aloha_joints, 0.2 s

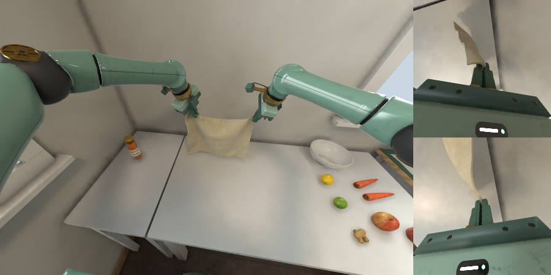R joints 95 25 -85 70 105 -85 -19, 649 -126 329, 36 19 -91, 93 -4 36, 3. L joints 114 23 -120 71 126 -60 118, 648 134 328, 36 -22 -91, 79 -45 42, 3. Torso joints 372. Base. Head 8 42. Camera 138 12 660, 74 10 -67, 14 -99 0
[1.992, 0.402, -2.097, 1.237, 2.197, -1.040, 2.059, 0.03, 1.665, 0.435, -1.490, 1.221, 1.840, -1.482, -0.335, 0.03, 0.372, 0.000, 0.000, 0.000, 0.138, 0.733]

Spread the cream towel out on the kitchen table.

[1.963, 0.390, -2.124, 1.231, 2.149, -0.973, 2.061, 0.00, 1.625, 0.438, -1.493, 1.223, 1.780, -1.425, -0.354, 0.04, 0.371, 0.000, 0.000, 0.000, 0.140, 0.732]
